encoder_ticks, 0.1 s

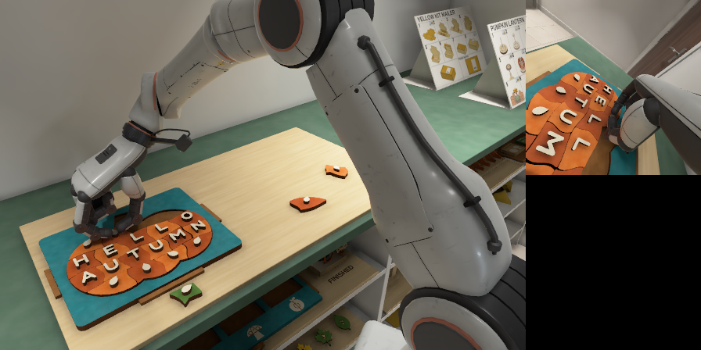R joints 19 34 86 26 76 -130, 677 -45 830, 4 8 -100, 40 91 9, 0, tips 24 51 155, 26 79 157, 9 64 89, -14 60 80, -31 59 73. Torso joints 397. Base. Camera 110 336 1313, 43 -75 -50, -87 -49 -3
2262,2440,3032,2347,2912,566,0,24,51,155,26,79,157,9,64,89,-14,60,80,-31,59,73,397,0,0,2048

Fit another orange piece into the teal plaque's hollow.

2262,2441,3032,2347,2912,566,3,24,48,155,26,82,157,9,64,89,-14,61,80,-30,59,73,397,0,0,2048
